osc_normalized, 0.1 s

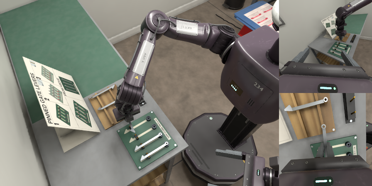R 554 -224 64, -1 -12 -99, -99 10 0, 9. L 434 175 308, 62 -70 -36, -78 -56 -27, 110. Base. Camera 661 210 951, -21 -50 -84, -87 48 -7

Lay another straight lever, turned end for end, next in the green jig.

[-0.024, 0.061, 0.001, -0.002, 0.000, -0.253, 1.00, 0.000, 0.000, 0.000, 0.000, 0.000, 0.000, -1.00, 0.000, 0.000, 0.000]
